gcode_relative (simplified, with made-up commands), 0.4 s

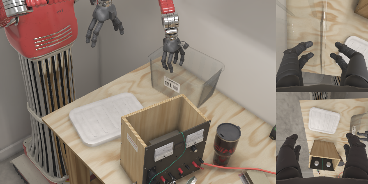R 471 33 1399, 0 0 -100, 0 100 0, 126, tips 18 -74 147, 18 74 147, -18 74 147, -18 -74 147. L 559 385 1132, 20 3 -98, 14 -99 0, 59, tips 18 42 147, 18 -33 147, -18 -33 147, -18 33 147. Camera 1563 -811 2309, -54 52 -66, 67 75 4

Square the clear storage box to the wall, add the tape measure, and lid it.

T2 G91 G1 X0.0 Y0.0 Z0.0 A0.0 B0.0 C0.0 S45.4
T2 M100 (thumb) 0.0 -2.8 -1.0
T2 M100 (index) 0.0 0.6 -0.9
T2 M100 (middle) 0.0 0.6 -0.9
T2 M100 (ring) 0.0 -0.6 -0.9
